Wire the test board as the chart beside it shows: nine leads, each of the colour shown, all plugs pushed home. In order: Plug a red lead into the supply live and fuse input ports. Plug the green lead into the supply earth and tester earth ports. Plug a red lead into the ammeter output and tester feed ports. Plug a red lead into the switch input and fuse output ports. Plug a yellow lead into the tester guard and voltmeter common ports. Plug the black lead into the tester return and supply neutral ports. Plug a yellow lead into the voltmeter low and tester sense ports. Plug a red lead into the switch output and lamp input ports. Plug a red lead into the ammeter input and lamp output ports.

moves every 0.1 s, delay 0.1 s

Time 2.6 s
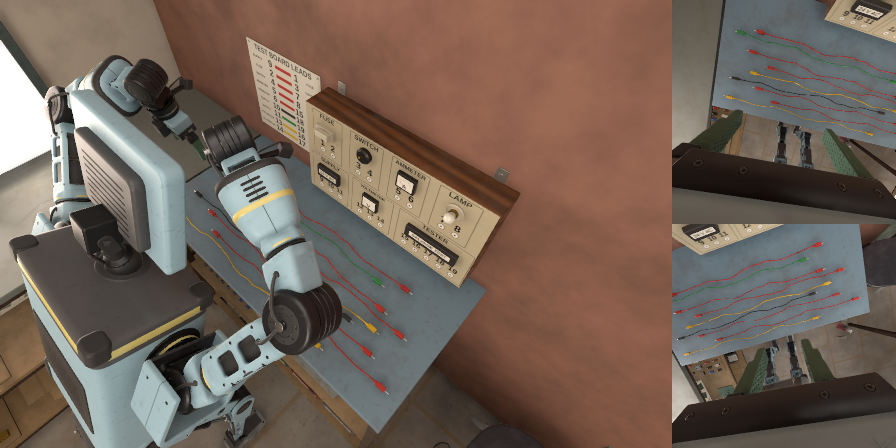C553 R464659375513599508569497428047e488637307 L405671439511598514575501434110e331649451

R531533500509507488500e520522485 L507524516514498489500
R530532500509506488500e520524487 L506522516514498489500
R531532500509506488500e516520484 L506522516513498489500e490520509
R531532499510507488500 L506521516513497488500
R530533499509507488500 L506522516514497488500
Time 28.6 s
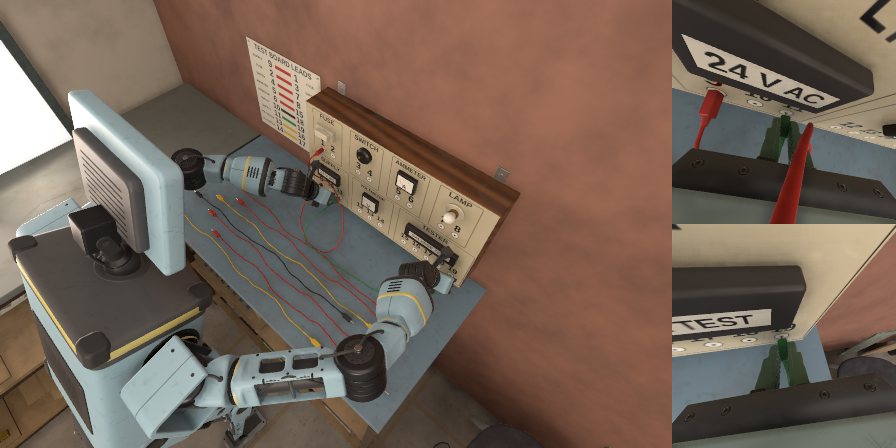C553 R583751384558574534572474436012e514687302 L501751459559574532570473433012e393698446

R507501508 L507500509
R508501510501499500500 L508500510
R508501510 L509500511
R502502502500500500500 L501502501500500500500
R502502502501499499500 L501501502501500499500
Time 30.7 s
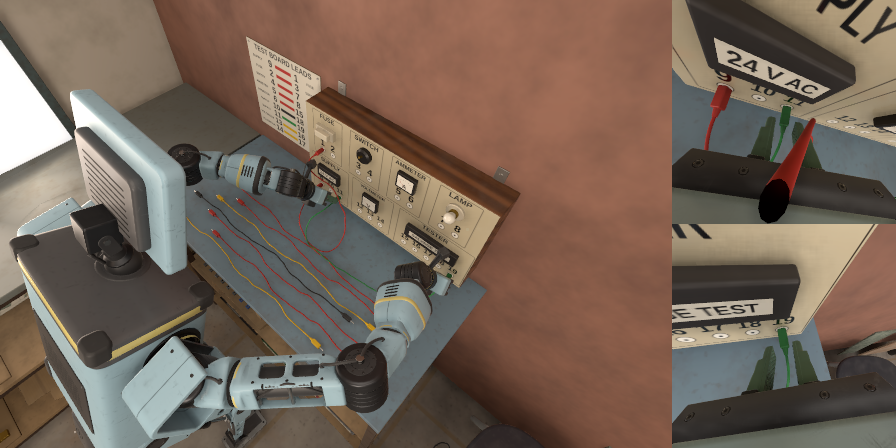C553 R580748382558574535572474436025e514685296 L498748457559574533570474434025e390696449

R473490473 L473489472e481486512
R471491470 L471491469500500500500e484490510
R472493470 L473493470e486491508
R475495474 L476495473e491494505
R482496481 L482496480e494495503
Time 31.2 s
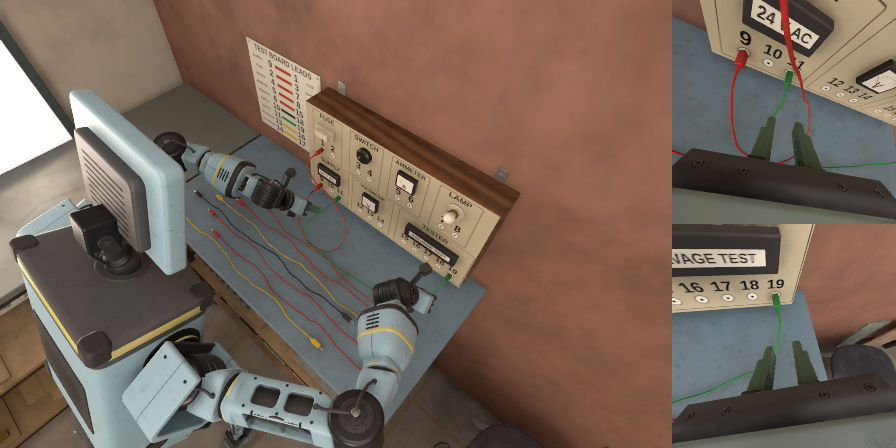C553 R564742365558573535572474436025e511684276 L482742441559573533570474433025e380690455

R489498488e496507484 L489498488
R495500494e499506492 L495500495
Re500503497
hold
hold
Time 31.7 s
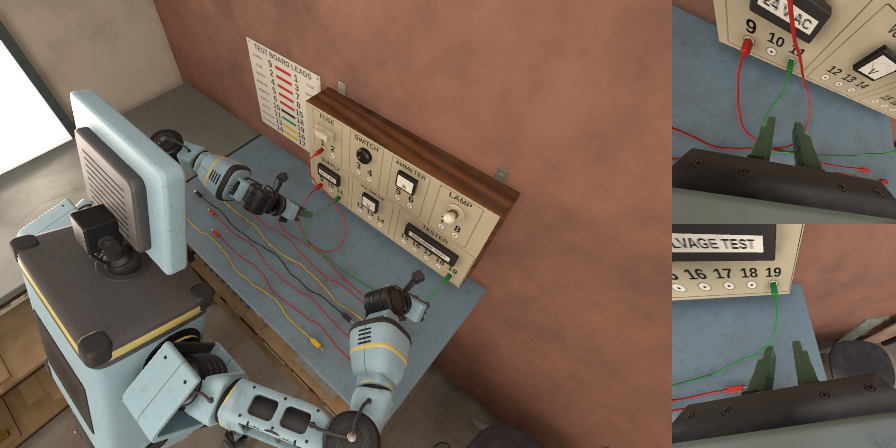C553 R560741361558574535572474436025e508687268 L478741437559573533570474434025e378689456

hold
B499497500
B499491500
B499485500
B499480500
B499475501
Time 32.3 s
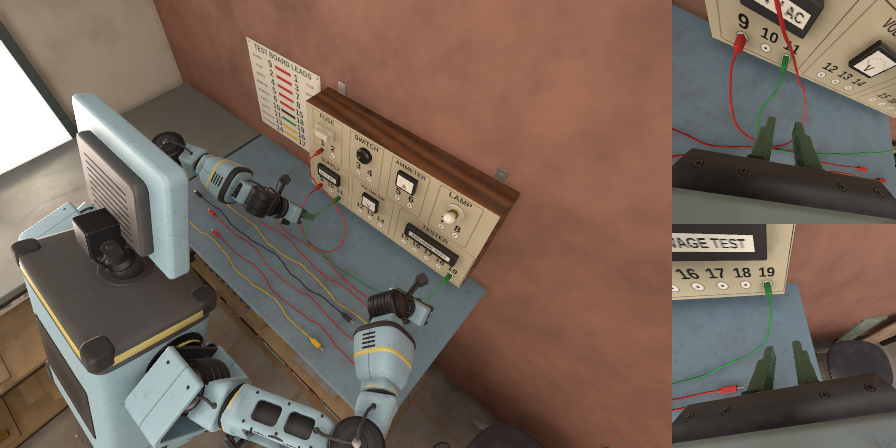C553 R562741358558574535572474436025e511687265 L480741434559573533570474434025e381689453

B499471501
B498468501
B498466500
B498465501
B498465501
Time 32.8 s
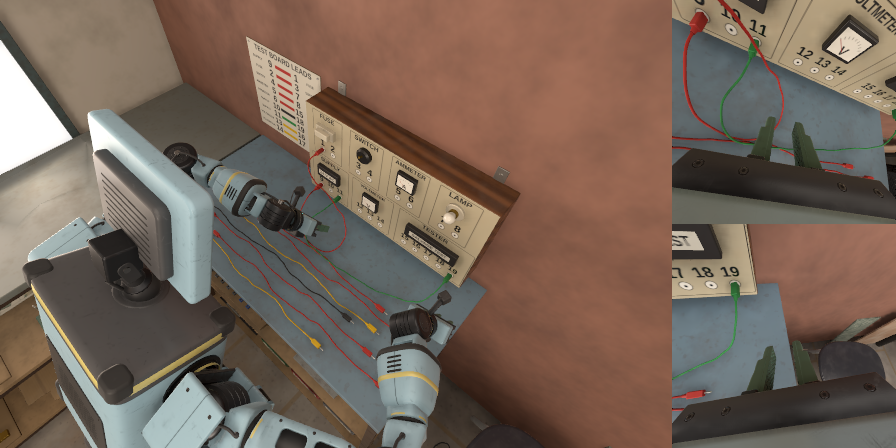C553 R575741346558574535572474436025e522687254 L493741421559574533570474434025e392689442

L500500500 B498467501
B498470500
B499473500
B499477500
B499483501
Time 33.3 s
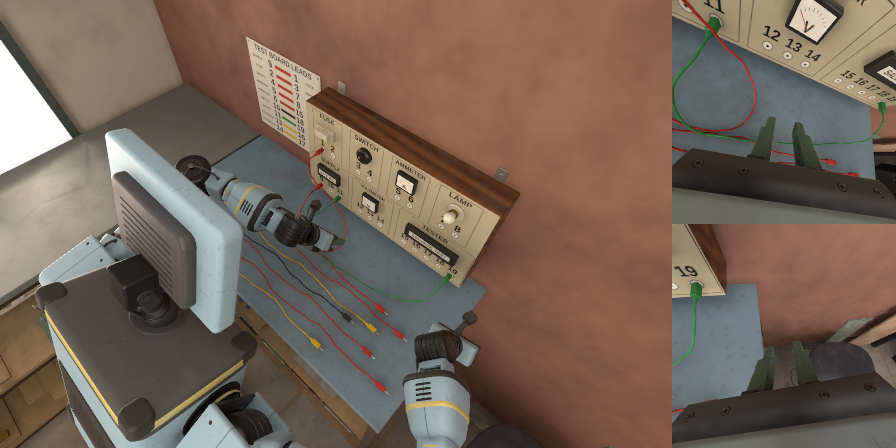C553 R586741334557574535573474436025e535687242 L504741409559574534570474434025e404689429

B499489501
B500495500
hold
hold
hold
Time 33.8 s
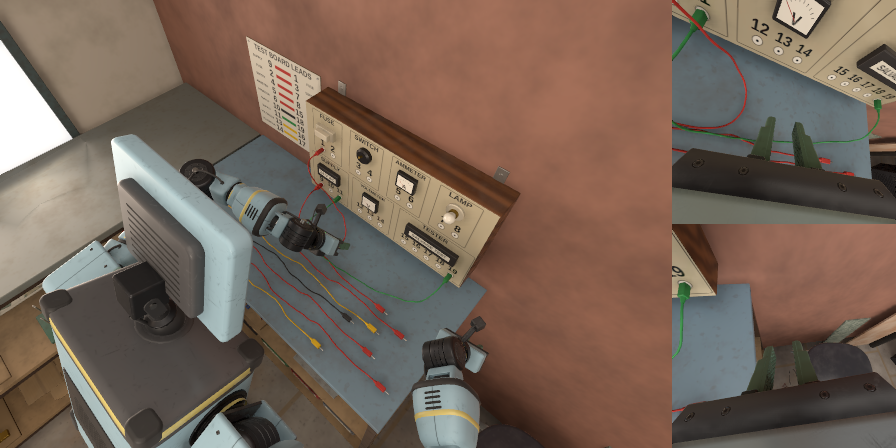C553 R589741331557574535573474436025e539687238 L507741407559574534570474434025e408689425

hold
R498501502500502500503 L496500499500498500503
R495502505501504500500 L491501497500496501500
R490503508502507500500 L483501492500493501500
R487504509502511500500 L476501487500490502500
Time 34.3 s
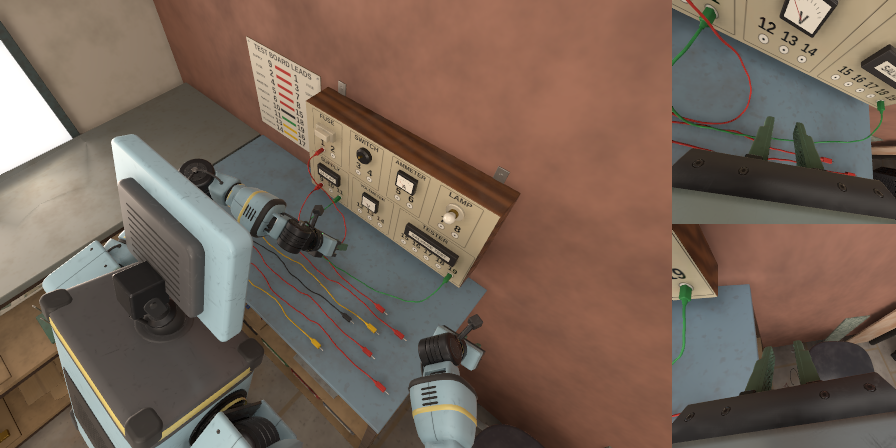C553 R588742333559573534570475433028e539687240 L504741406557574536573474437028e407689425

R484504512502513500500 L469502487500488502500e499495500
R483505514503515500500 L463503492500486503500
R482505514503516500500 L460504506500485503500
R482505514503516500500 L460506518500485503500e482499509
R481505514503516500500 L459507529499485503500e475499511
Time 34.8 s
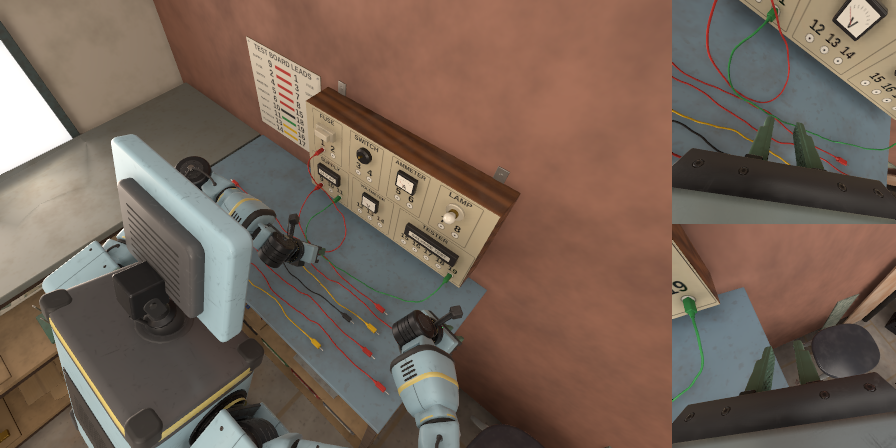C553 R579744339566572520549479416028e542685252 L485743404543576548587478457028e405688427

R481505514503516500500 L458506535499485503500e468501513
R481505514503516500500 L457507537500485504500e467503512
R482505514503516500500 L458507537500485504500e467502510
R482506513502516501500 L458507537500485503500e465502509
R481505513502516501500 L458507536500485503500e464503508
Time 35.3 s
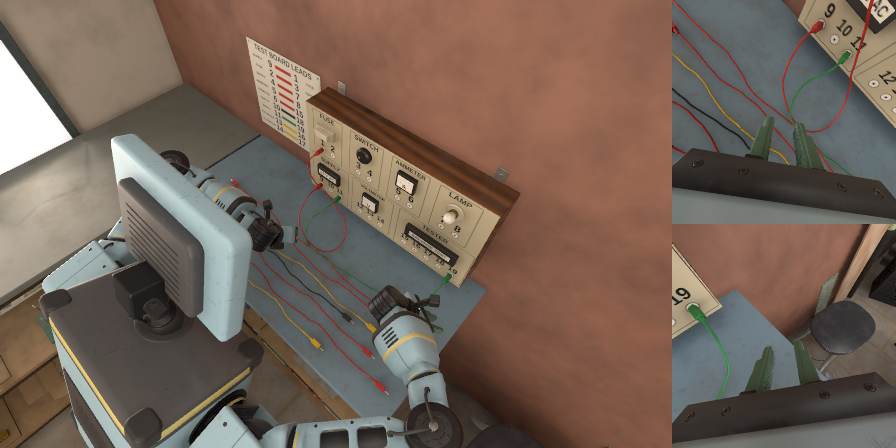C553 R569747347570572503521484404028e543685270 L462746423524578557597483483028e388688433

R480506513503516500500 L459507537500485503500e465503506
R481505513503516500500 L460506538500485503500e466503504
R481505514503515500500 L462506539500485503500e470503502
R481506514503515500500 L464506540500485503500e472503501
R480506513503516500500 L467506542500486503500e476504500
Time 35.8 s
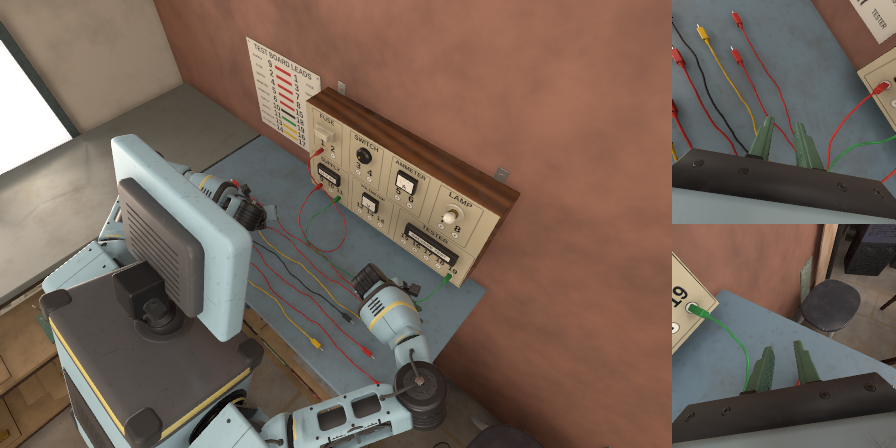C553 R559750353568572488495488401028e541687289 L443750442505579561599487509028e369690436

R480505513503516500500 L469505544500486503500e482503499
R480506513503516501500e488501530 L469506545500485503500e485503499
R480506514503516501500e485495531 L470505545500485503500e488503499
R480506514502516500500e484496530 L470506544500485503500e492503499
R480504514503515500500e483496528 L470505544500485503500e495502500
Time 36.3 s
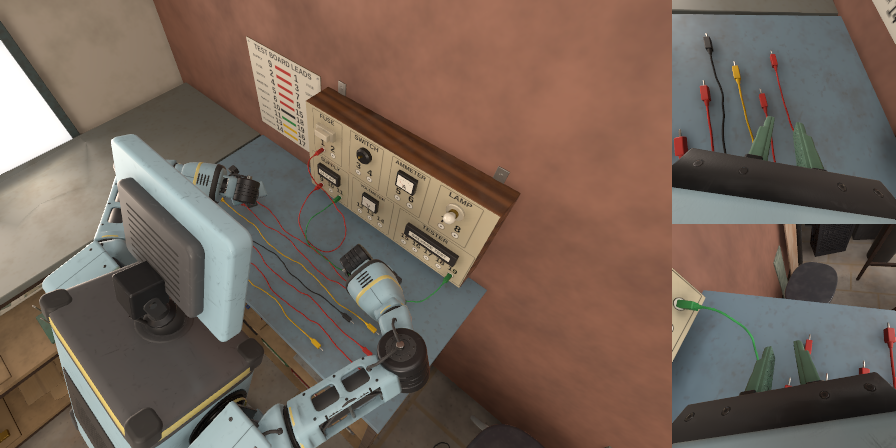C553 R548753360561574472465494407028e535689305 L425753466483579559593493536028e359692435

R480506513503515500500e483497527 L470506544500486503500e498504500
R481505514503516500500e482498525 L471505543500486503500e502504501
R482508513503515500500e484505522 L473507539500486503500e507505501
R484510510502513500500 L477509534501488502500e509505501
R489512507502510501500 L483511526501490502500
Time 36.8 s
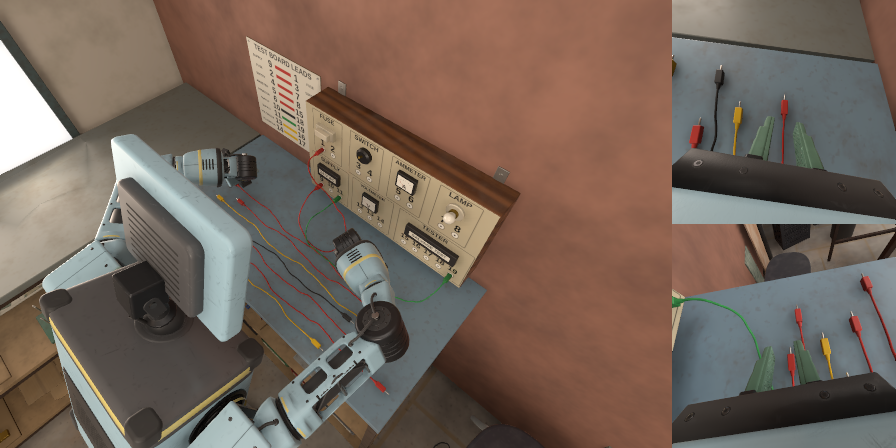C553 R537757368550575458437499423028e525688320 L408757491462578550578499562028e359694435

R493513504502508501500 L489512517500492502500
R497510502501505500500 L496510508500495501500
R498508501500502500500 L499508502
hold
R500501500
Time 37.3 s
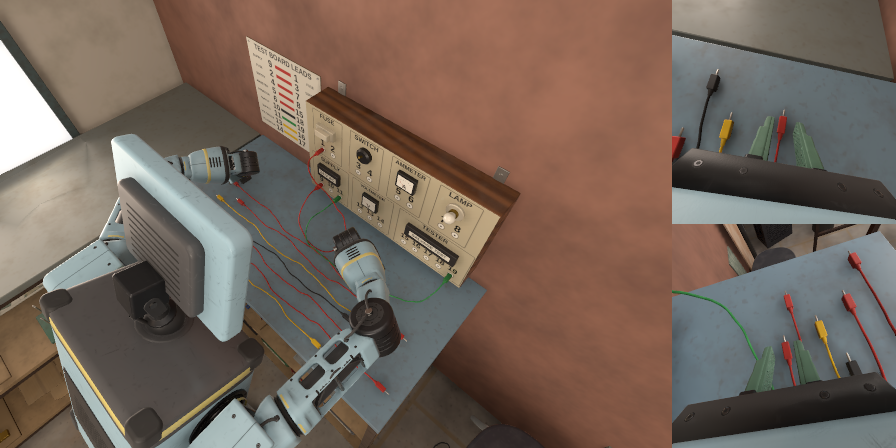C553 R534762370545576454429499430028e522693324 L404762498455577546572500570028e364697436

hold
hold
R501505499501501500496 L499505502
R502511497 L498511504
R503516496 L497517505501499500500
R502519497 L497519505
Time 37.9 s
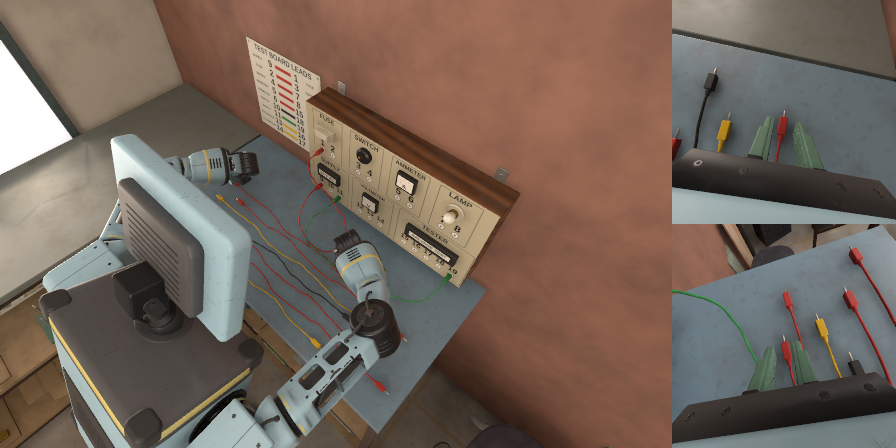C553 R534764370545577454428500430024e523695324 L403765498455577546572500570028e364699436

R501517498 L498517503
R500513499 L500513501
R501508500 L500509500
R500506500 L500506500
R500503500 L500503500
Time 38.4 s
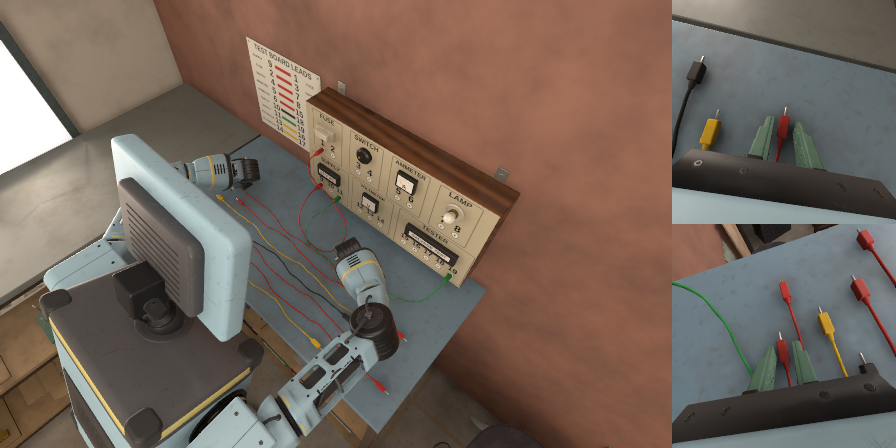C553 R535772369545577454428500430024e522699324 L402773500455576546571500570028e366703436

hold
hold
R500502500500500500476 L500502500499500500472
hold
hold
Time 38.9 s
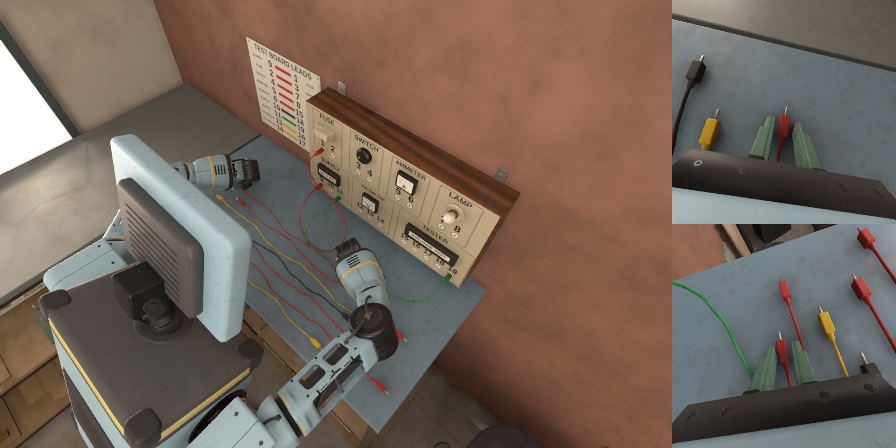C553 R534773368545577454428500430015e522700324 L402773500455576546571500570019e366703436

L499502500500500500500
hold
hold
R500498502 L500498500
R499493503501499500500 L502492499500501499500
R498485504501497500500 L505481496500502498500
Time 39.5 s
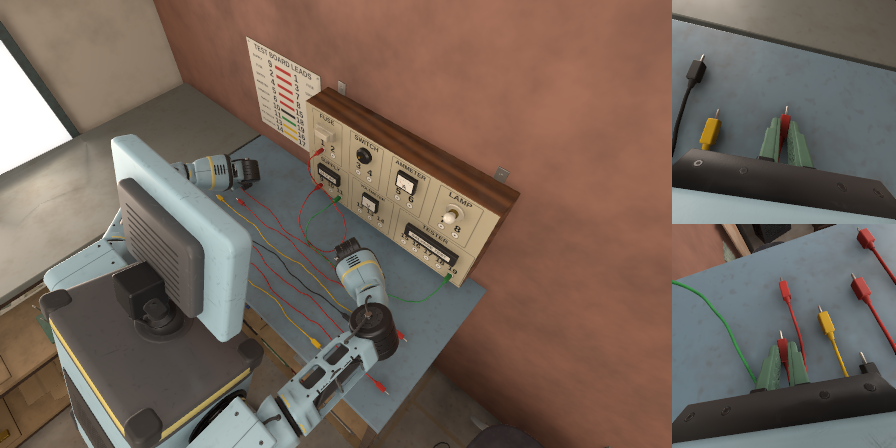C553 R535772369545577454428500430012e522699324 L402773500455576546571500570012e366703436

R498480504502495500500 L508473492500503497500e490483500
R498480506503493500500 L511465489500505496500
R499482507503492500500 L514460486500507494500
R499486507503490500500 L517457484500509492500
R500490507504489500500 L519456483500510492500
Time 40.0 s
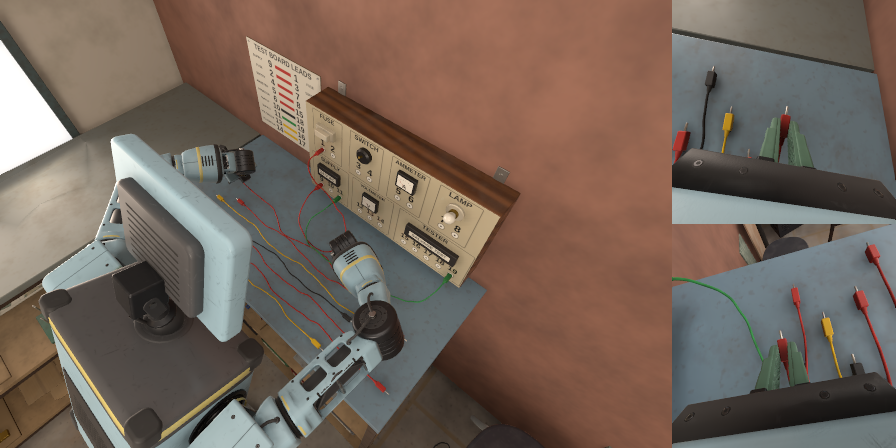C553 R534762372550579464437504422012e524693322 L408755494467580550578493563012e359695435

R501492507504489500500 L520455481500510492500e486483497
R502492507504489500500 L522456480500510491500e486482496
R502492507504488500500 L524462477500510491500
R501492507505488500500 L526468474500511491500
R501492507505488500500 L529476470500511492500
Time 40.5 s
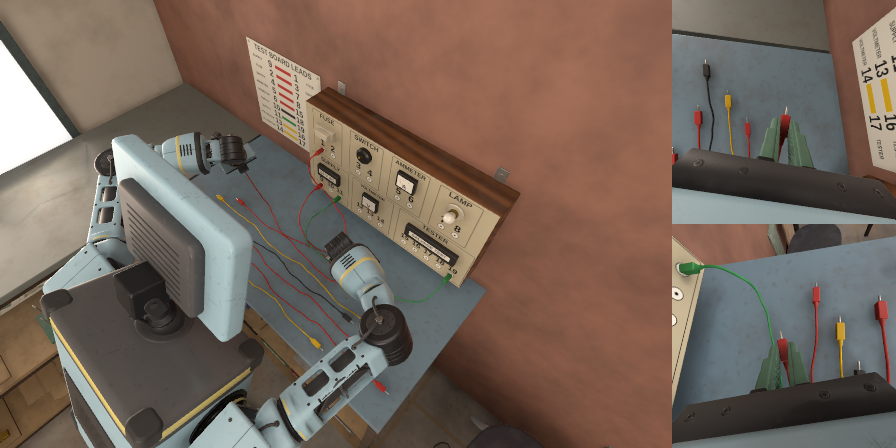C553 R534758376556581482456510411012e527687318 L420732482491583555586479546012e351686433

R501492507504489500500 L533484466500510491500
R501492508504489500500 L537489463500510491500e507494501
R501493507504488500500e505491490 L537492461500511491500e509494500
R501493507504488499500 L537492460501511491500e511495501
R501491508505489499500 L537492460500511491500
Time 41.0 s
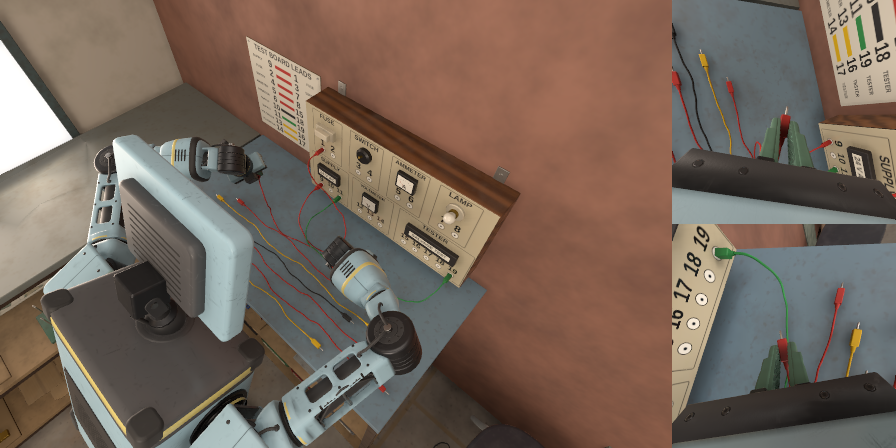C553 R535753380558581501477518404012e530683312 L439724463516582555589464528012e352683433

R500496508505489500500 L538494461500511492500
R501497509504488500500 L539492461500510491500
R501498510504488500500 L540492462500510491500e523495501
R501500510504488500500 L540492463500511491500e524494500
R501501511505489500500 L541491463501511491500e525496500
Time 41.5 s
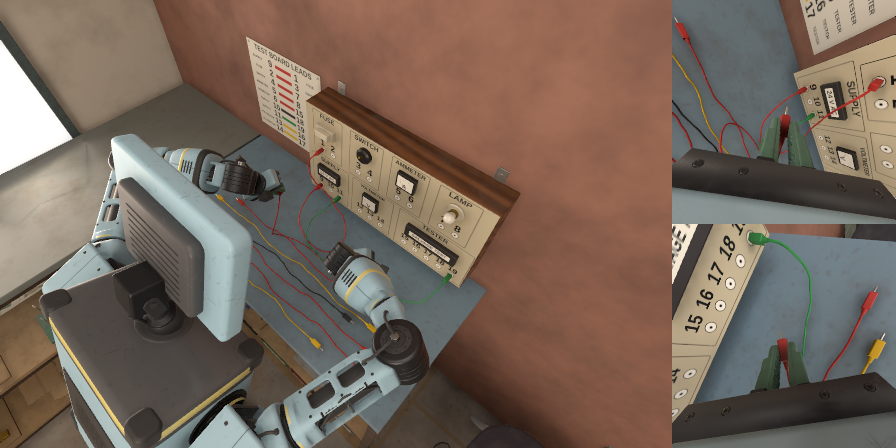C553 R535751385556580520498526403012e533681307 L460719441539577550586450511012e363682434

R501501512505488500500 L541491463501511491500e528498499
R502501512505488500500 L542491463500511491500e530500498
R503502511504487500500 L542492464500511491500e528501498
R504501512505486500500 L541492464500511491500e530501496
R505500512506485500500 L541491463500511491500e530502495
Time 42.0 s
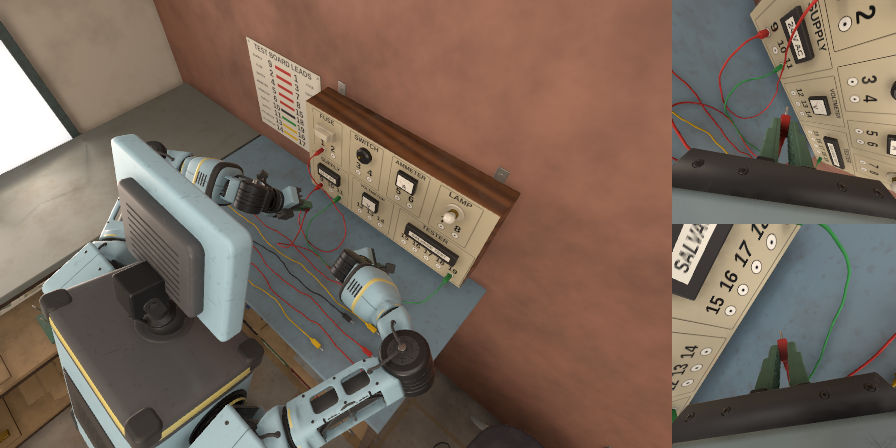C553 R536752391549578540520534408012e535682302 L483715421561569540577436494012e378680434

R506499512506484500500 L541490463500511491500e532503493
R507499513506483500500 L540490465501510491500e531503492
R507501512506483500500 L539493471501510491500e528505492
R507498513507483500500 L538492477500510491500e523507493
R507499512506484500500 L535495488500509493500e519508494
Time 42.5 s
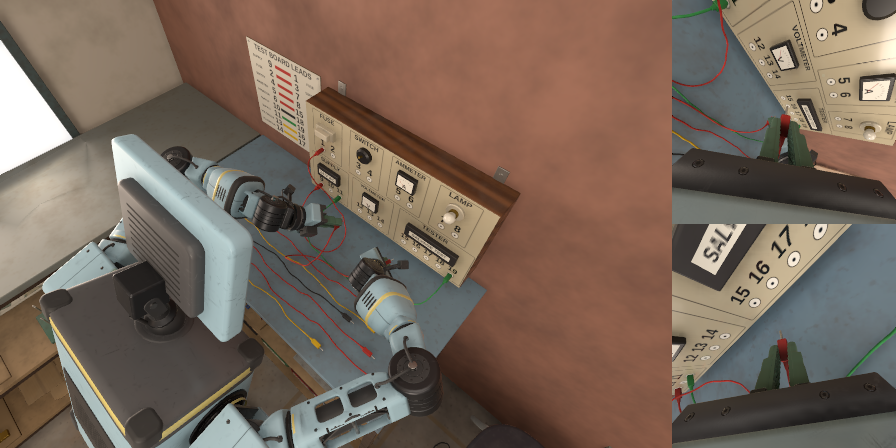C553 R539752397535573559544543421012e539685295 L503710404576558528564426481012e395682430

R508500512505486500500 L533497498500507494500e515508495
R508499513504488500500 L531498505500507494500e512509496
R510499514504490500500 L530499509501507494500e509509497
R510499513503493500500 L530500511501506494500e511509496
R510499512502496500500 L530499511500506494500e512508495
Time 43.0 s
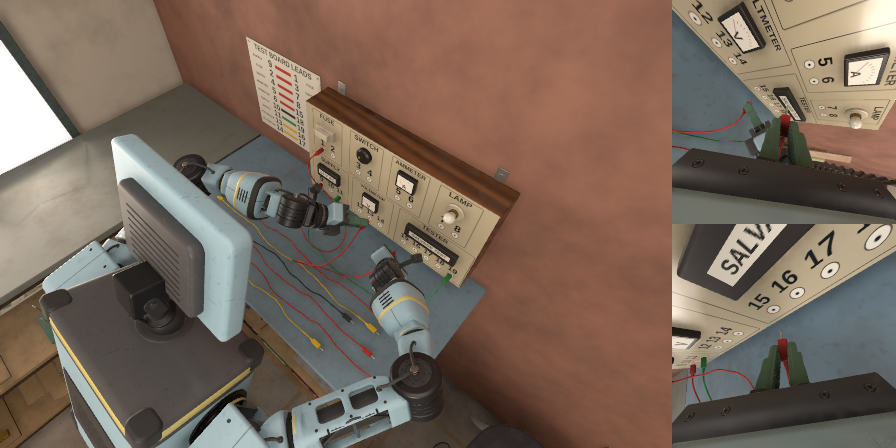C553 R544751405517566573563550440012e540687293 L523708403587547515550418471012e404686427

R508499509 L529499511500506495500e512507494
R505499506500499499500 L528498510500505495500e514505492
R502500503 L526499509500504496500
R501502501500500500500 L524500508500504497500
L521500507500503497500
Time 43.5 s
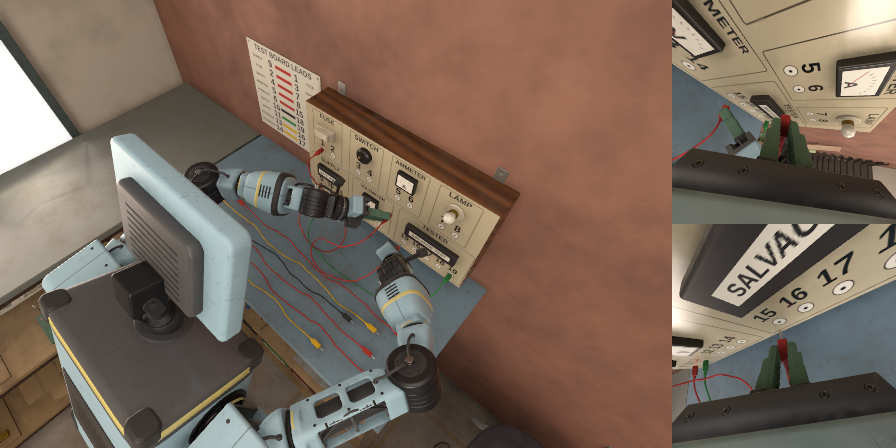C553 R547751409515565574565550443012e538686296 L538708407592540507540414467012e412689423

R500499500 L518499505501502498500
L512500503
L507499502500501499500
L504500501
hold
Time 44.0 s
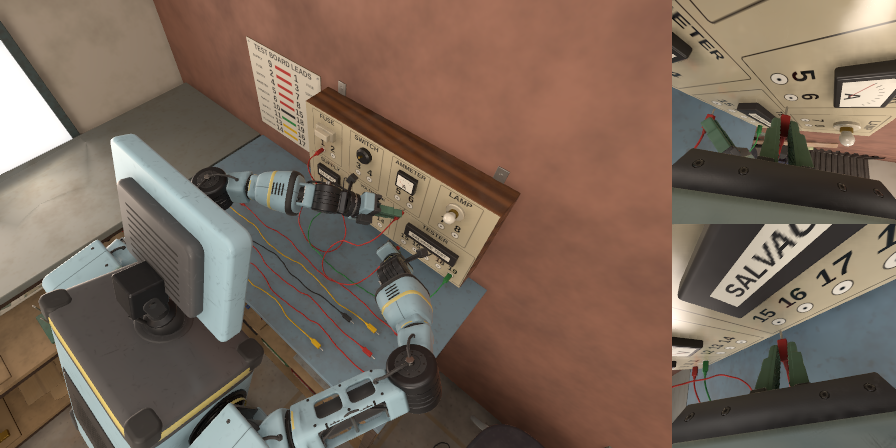C553 R547751409515565575565550443012e538686296 L546708409593537504536413465012e418690419

hold
hold
hold
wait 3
R502500502 L502499501
R503499504 L504498502499501501500
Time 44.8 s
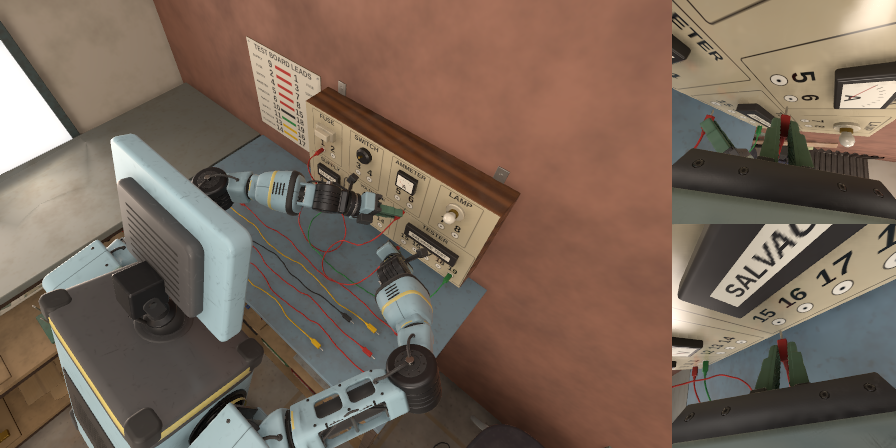C553 R547751409515565574565550443012e538686296 L546708409593537504536413465012e418690418

R503499504499499501500 L504499503
R503499504 L504499503
R504500504 L504499503
R504501503 L504499503
R504501503 L503500504e503497498
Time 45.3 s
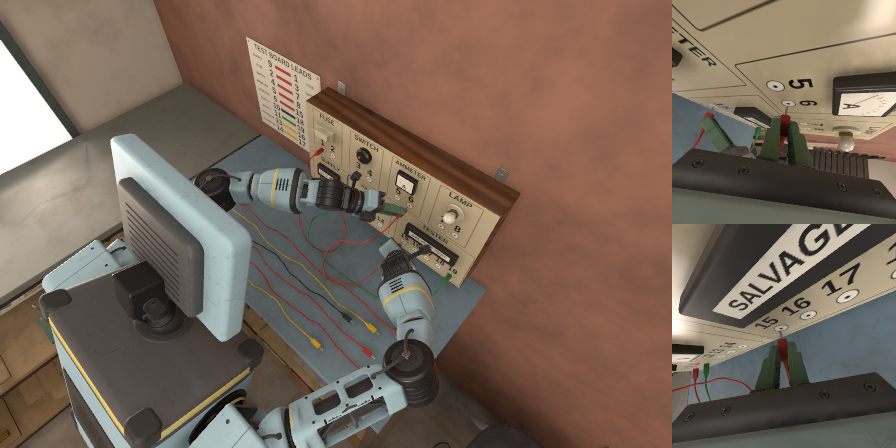C553 R548751411514566574565550443012e537686299 L548707411593538502536413466012e420689417

R503500504 L503500504
R504500504 L504499504
R504500505 L504500505
R505500506 L504500506
R506500506 L505500507
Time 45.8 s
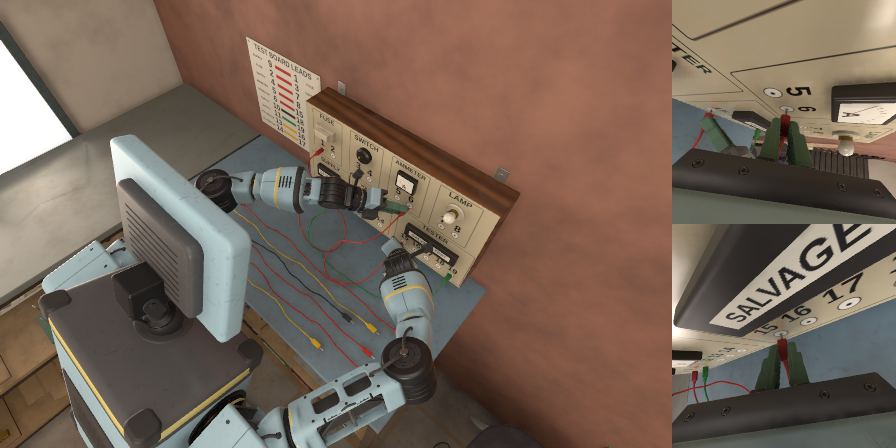C553 R550751412514566574565550443012e537686301 L550707412592538502536413466012e422689415

R506500506 L506500507
R507500507 L506501507
R508500508 L507501508
R509500510 L508501510
R509500510 L509501511
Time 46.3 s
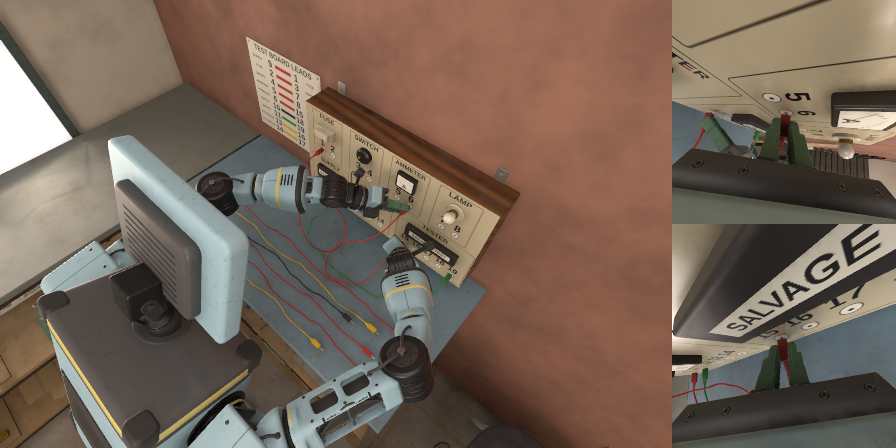C553 R551751414514566573565550443012e536688302 L551707413592538502537413466012e423690414

R509500509 L508501509
R509500510 L508501509500499499500
hold
hold
R506500506 L505501506
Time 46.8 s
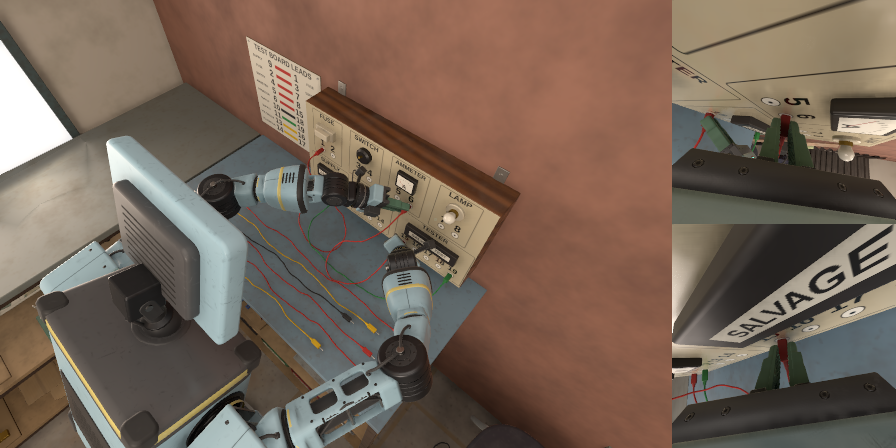C553 R552751414513567573565550442012e536689303 L551707414592539501537414466012e424691413

R503500503502501498513e499492500 L503501503500499498513
R502500502e499493501 L502501503
Re499497502
hold
L499498498501499500500
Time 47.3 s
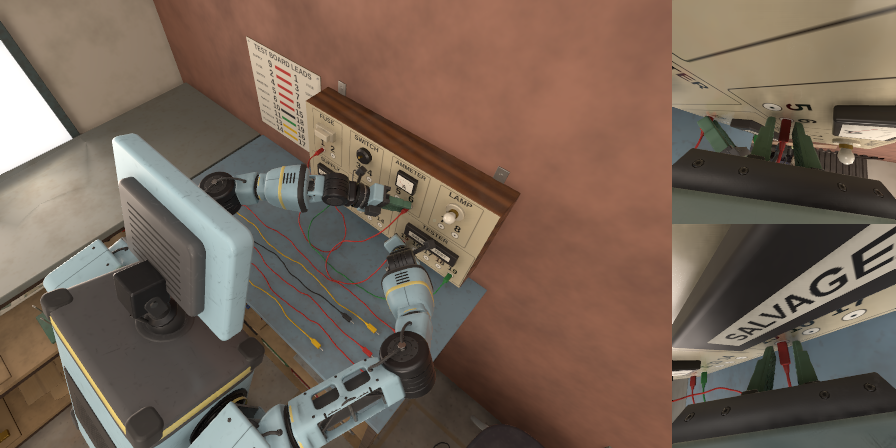C553 R552751415515566573565550442025e536686303 L552708415593538501536413466025e424690414

R498498496 L495498497
R496497493 L491498497500499501500e490492507
R494494487500502500500 L483496493500498502500e485488511
R490493482499503500503 L476495487500497503503e481488513
R486491477498505500500 L470495481500495504500e479487513
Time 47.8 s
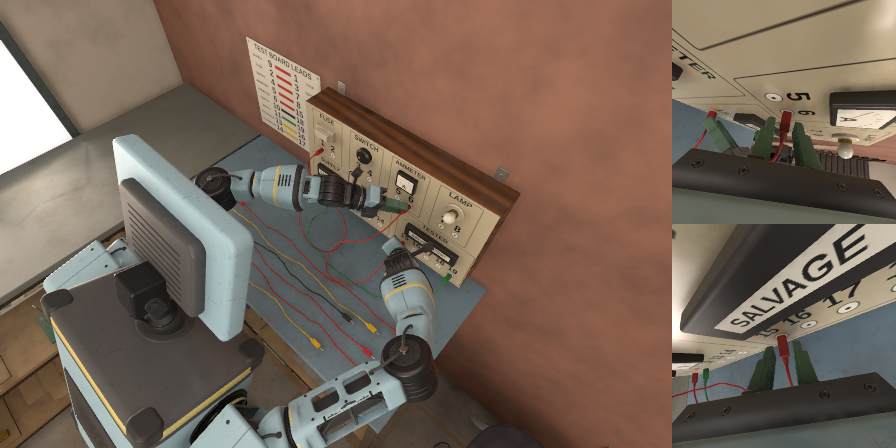C553 R551750411516566574564550442025e537684300 L548707413592539504538414466025e420687417

R484494474497507500500 L465499477500492506500e481487511
R482497473496510500500 L462503480500489508500e485488508
R481497473495512500500 L461506486500488510500e488487505
R479500473495514500500 L459512499500487511500e486489506
R479501473495515500500 L457517511500486511500e482491508
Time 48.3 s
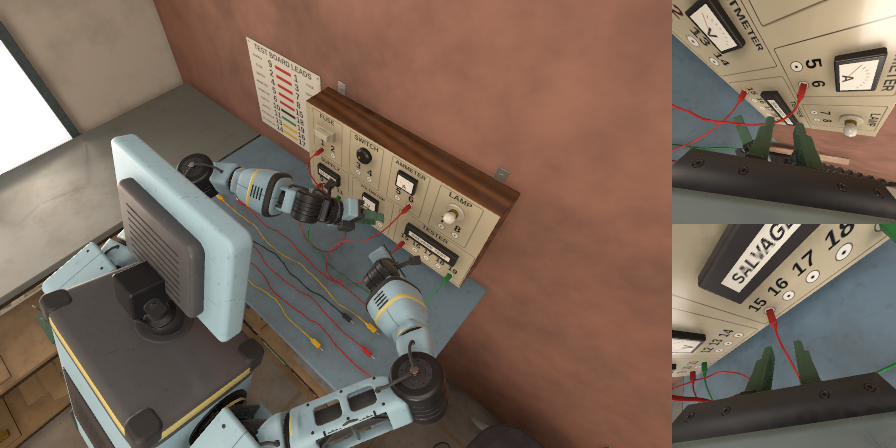C553 R542746397527570566555546430028e539679290 L528706403585550518553420473028e410680422

R478502473494514500500 L456520521500486512500e482493508
R478500473494514500500 L456521527500486512500e479495509
R477502472494515500500 L455523529500486512500e477498510
R477500472494515499500 L454522529500486512500e478499509
R477503471494515500500 L454524529500486512500e480501508
